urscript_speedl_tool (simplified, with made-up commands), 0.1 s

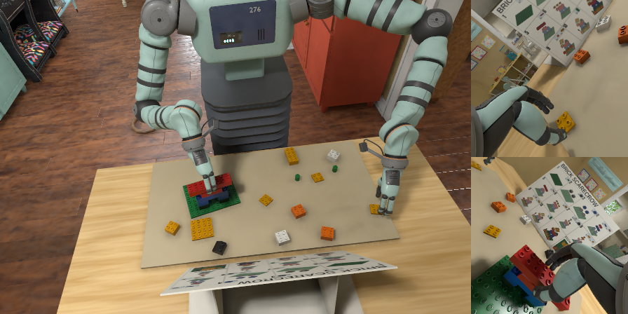R -130 700 530, 0 100 0, 31 0 -95, 41, tips 13 12 104, 18 66 105, 4 66 105. L 354 765 480, -1 100 0, 15 0 99, 40, tips 13 -13 104, 18 -65 105, 4 -65 105. Base. Camera 1594, -6 75 66, 100 8 0

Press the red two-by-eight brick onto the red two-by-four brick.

right: speedl(in_tool([0.000, 0.000, 0.000, 0.00, 0.00, 0.00]), a=5)
right: rq_move(151)
right: set_thumb([-0.002, 0.044, 0.000])
right: set_index([0.001, -0.041, 0.000])
right: set_middle([0.000, -0.035, 0.000])
left: speedl(in_tool([0.000, 0.000, 0.000, 0.00, 0.00, 0.00]), a=5)
left: rq_move(126)
left: set_thumb([0.000, 0.000, 0.000])
left: set_index([0.000, 0.000, 0.000])
left: set_middle([0.000, 0.000, 0.000])
set_base([0.000, 0.000, 0.00])
